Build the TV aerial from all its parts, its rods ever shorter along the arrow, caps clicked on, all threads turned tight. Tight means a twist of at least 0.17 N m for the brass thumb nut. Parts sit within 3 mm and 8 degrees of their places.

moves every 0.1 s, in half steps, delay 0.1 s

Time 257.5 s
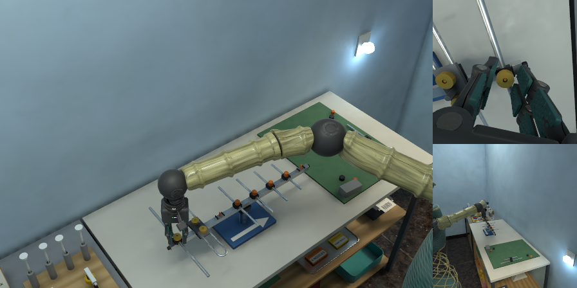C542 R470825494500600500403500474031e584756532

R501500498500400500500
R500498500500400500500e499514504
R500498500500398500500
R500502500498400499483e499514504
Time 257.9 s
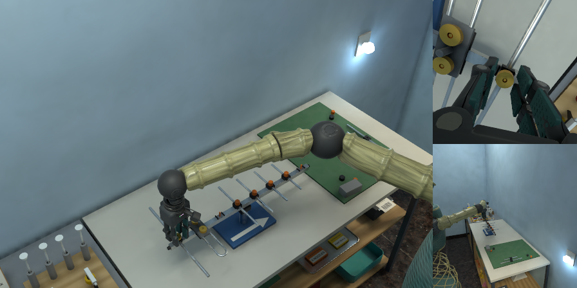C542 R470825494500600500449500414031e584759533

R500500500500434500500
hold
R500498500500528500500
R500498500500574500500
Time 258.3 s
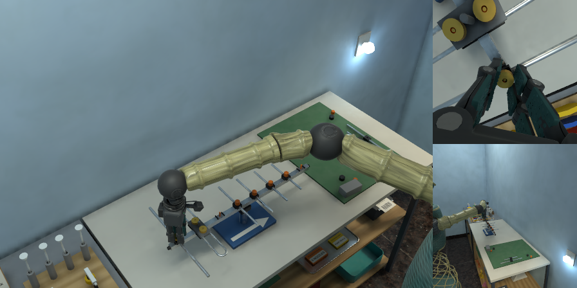C542 R470826494500600500483500401020e584759533

R500498500500598500500
R500498500500602500500
R500498500500602500500e501486496
R500498500502602501500
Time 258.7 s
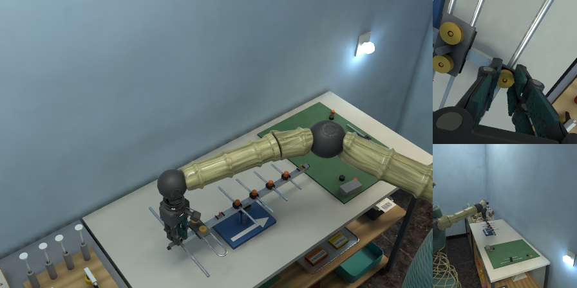C542 R470826494500600500422500438020e584755532

R500498500502602501500e500486494
R500498500502600501500
R500498500500600500500e502484494
R500498500500600500500e500486494
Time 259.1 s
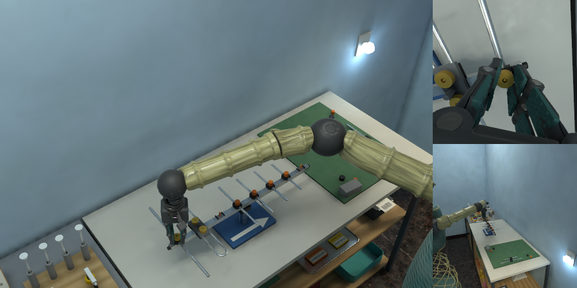C542 R470826494500600500401500510020e584752530

R500498500502602501500
R501498498502602501500e502482492
R501498498500602500500
R500498500499600502500e501486496
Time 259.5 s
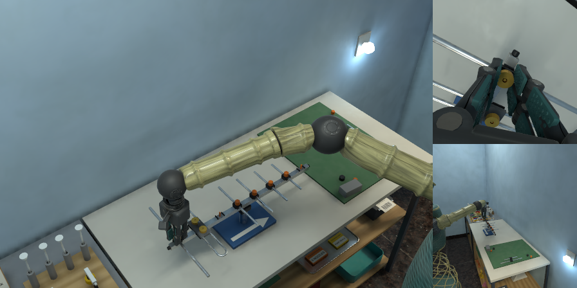C542 R470826494500600500437500578020e584748528

R501496498501600502500
R501496498500602500500e501480490
R501496498500602500500
R501496498500602500500e500480487
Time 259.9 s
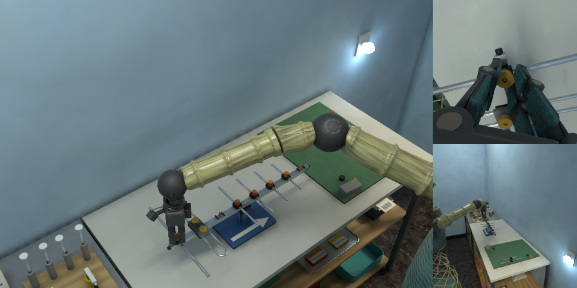C542 R470826494500600500509500600020e584744526

R501496498500602500500
R501496498500602500500e500478485
R501496498500606500500
R501496498500606500500e501478484
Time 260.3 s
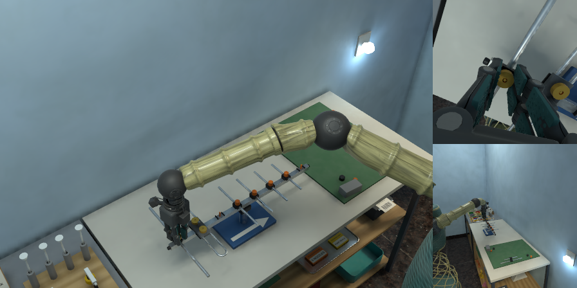C542 R470826494500600500577500564020e583740523

R501496498502606501500
R501496498502606501500e499480481
R501496498500602500500
R501496498499570502500
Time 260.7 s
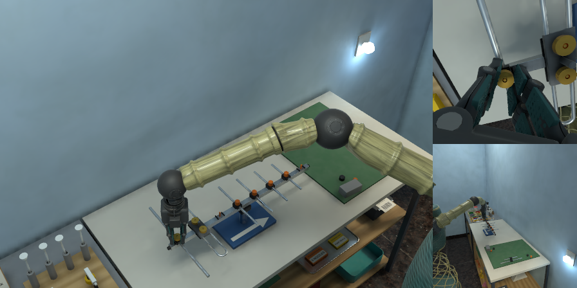C542 R470826494500600500599500488020e583736519

hold
R501496498500504500500
hold
R501496498500500500511
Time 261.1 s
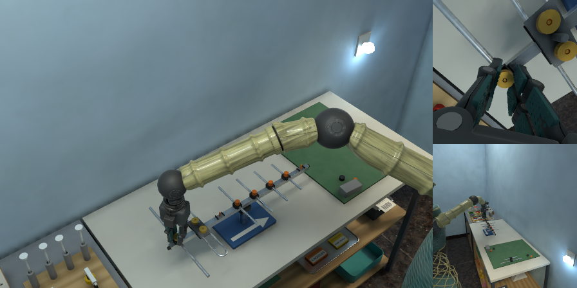C542 R470826494500600500594500466020e583734518

hold
R501496498500498500500
hold
R500500500500496500500
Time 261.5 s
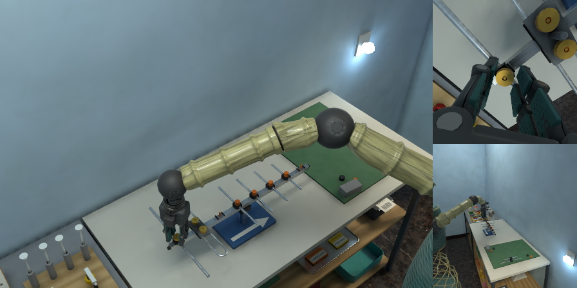C542 R470826493500600500594500467031e583734518

R500500500500464500500e501534532
R500500500500422500500e502550544
R501502504500402500500
R501500502500396500500e498526520
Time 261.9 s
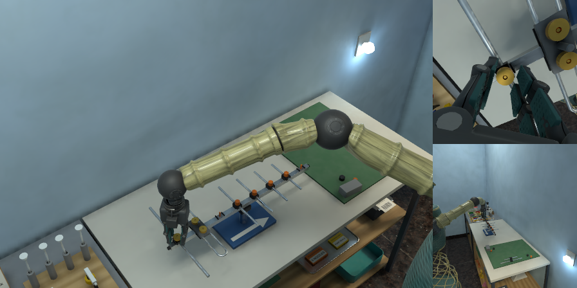C542 R470826494500600500600500505031e584741524

R501498498501396498500
R500502500501396498500e502526515
R500502500500396500500
R500500500500398500500
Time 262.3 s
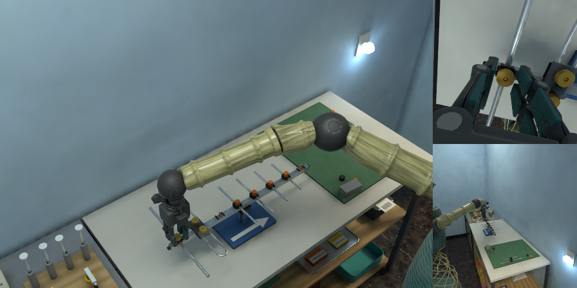C542 R470826494500600500565500576031e584746527

R500500500500396500500e499520510
R500500500500396500500
R501502502500398500500e499522512
R500500500501396498500
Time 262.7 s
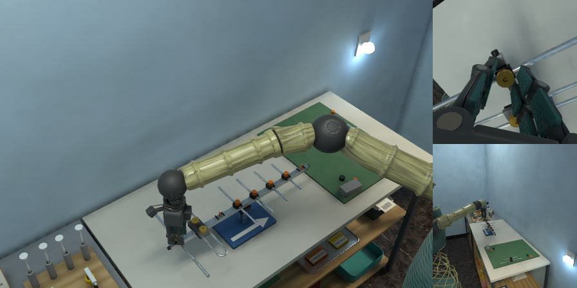C542 R470826494500600500492500600031e584750530

R501500498501396498500e497518503
R501498498500398500500
R502500501500400500500e502514509
R499500502500416500483
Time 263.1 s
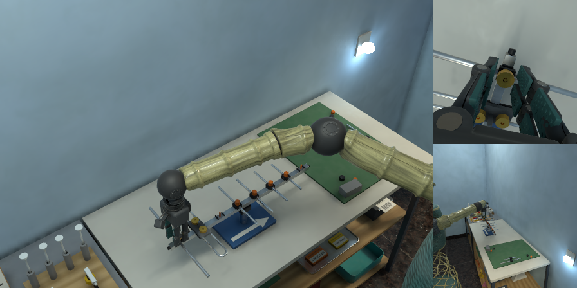C542 R470826494500600500423500564031e584753531

R500500500500454500500
R501498498500502500500
R501498498500556500500
R501498498500590500500
